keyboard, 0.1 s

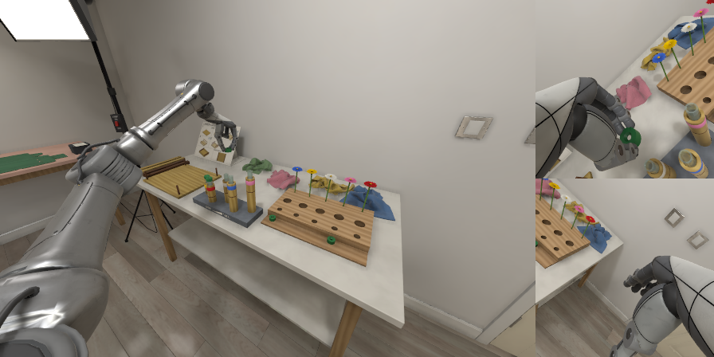R 484 151 107, 0 100 0, 36 0 93, 104, tips 9 -10 133, 25 112 135, 7 113 135, -11 113 131. L -165 219 717, 0 100 0, -72 0 -70, 19, tips 15 -31 134, 26 -67 135, 8 -67 135, -11 -47 60. Base. Head 21 27. Camera 522, 0 45 89, 100 0 0

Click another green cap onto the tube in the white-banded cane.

L> a6 f16 w3 q3 x15
